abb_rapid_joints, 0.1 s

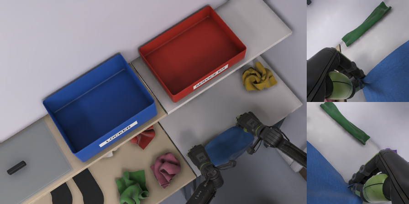R joints 13 21 -20 91 9 -43 17, 561 -204 29, 31 3 -95, 94 12 32, 0, tips 15 43 124, 23 50 125, 5 51 127, -13 47 122, -28 49 109. L joints 55 21 -92 84 -1 -57 87, 562 25 30, 31 -3 -95, -94 13 -31, 0, tips 15 -47 123, 24 -54 127, 5 -49 126, -13 -47 122, -27 -49 109. Torso joints 473. Base. Camera 150 321 1932, 36 -13 -92, -55 -83 -10
T_ROB_R: MoveAbsJ [13.1,20.9,-19.8,91.4,9.2,-43.1,17.3], vmax, fine, tool0;
T_ROB_R: g_MoveTo 0.0;
T_ROB_R: Set_thumb [14.6,43.2,124.1];
T_ROB_R: Set_index [22.7,49.6,125.4];
T_ROB_R: Set_middle [5.4,51.2,127.2];
T_ROB_R: Set_ring [-13.0,46.9,122.0];
T_ROB_R: Set_little [-28.1,49.4,109.4];
T_ROB_L: MoveAbsJ [55.2,20.7,-91.9,83.8,-0.6,-57.1,87.3], vmax, fine, tool0;
T_ROB_L: g_MoveTo 0.0;
T_ROB_L: Set_thumb [14.9,-46.9,123.3];
T_ROB_L: Set_index [24.1,-54.2,126.7];
T_ROB_L: Set_middle [5.3,-49.2,126.0];
T_ROB_L: Set_ring [-12.6,-47.2,121.7];
T_ROB_L: Set_little [-27.1,-48.9,108.9];
Set_torso [472.7];
Set_base [0.0,0.0,0.0];

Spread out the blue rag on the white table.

T_ROB_R: MoveAbsJ [13.6,20.7,-19.9,90.6,9.5,-42.9,17.1], vmax, fine, tool0;
T_ROB_R: Set_thumb [18.2,71.1,109.7];
T_ROB_R: Set_index [19.1,34.0,118.1];
T_ROB_R: Set_middle [5.0,40.2,120.8];
T_ROB_R: Set_ring [-13.0,46.9,122.1];
T_ROB_R: Set_little [-27.9,49.7,109.4];
T_ROB_L: MoveAbsJ [55.3,20.5,-91.9,83.0,-0.3,-56.5,87.1], vmax, fine, tool0;
T_ROB_L: Set_thumb [18.2,-71.4,110.7];
T_ROB_L: Set_index [18.9,-34.4,118.3];
T_ROB_L: Set_middle [5.1,-40.3,121.1];
T_ROB_L: Set_ring [-12.6,-47.6,121.7];
T_ROB_L: Set_little [-27.0,-48.8,108.9];
Set_base [29.3,0.0,0.0];
